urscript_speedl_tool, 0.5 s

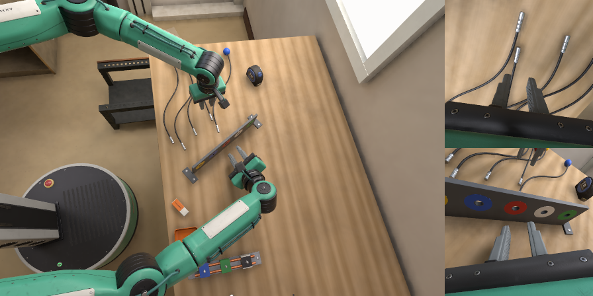R 122 802 258, -30 54 79, 64 -50 58, 28. L 18 795 440, 0 100 0, -92 0 -40, 26. Camera 1655, 9 94 32, 100 -10 0

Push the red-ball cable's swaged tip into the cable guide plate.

speedl(in_tool([0.002, 0.001, 0.000, 0.00, 0.00, 0.00]), a=5) # right
rq_move(191) # right
speedl(in_tool([-0.006, -0.003, 0.027, 0.00, 0.00, 0.03]), a=5) # left
rq_move(194) # left
